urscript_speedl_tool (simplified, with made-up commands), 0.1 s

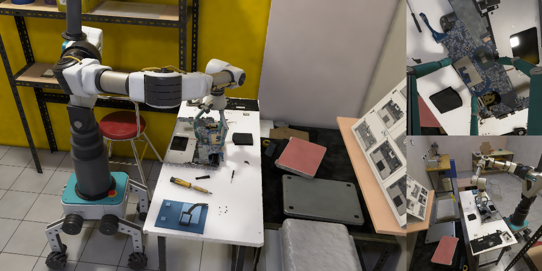R 74 863 1179, 0 100 0, -56 0 83, 110, tips 0 -59 199, 54 32 199, -54 31 200. Camera 1668, 2 59 81, 100 -4 0

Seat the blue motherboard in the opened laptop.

speedl(in_tool([-0.016, 0.049, 0.045, 0.00, 0.00, 0.27]), a=5)
rq_move(117)
set_thumb([0.000, 0.000, 0.000])
set_index([0.000, 0.000, 0.000])
set_middle([0.000, 0.000, 0.000])
